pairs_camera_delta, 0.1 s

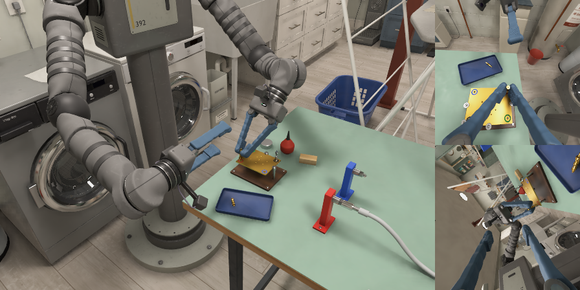R 1 -12 814, 62 -43 65, -30 64 71, 70. L 71 17 936, -51 86 4, -65 -41 63, 4. Camera 639, -4 -81 -58

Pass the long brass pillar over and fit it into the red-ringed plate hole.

R: position x=+0 y=+0 z=+0 | L: position x=-1 y=+1 z=+0 rotation rx=+3.8 ry=+2.6 rz=-3.9 grip=-4
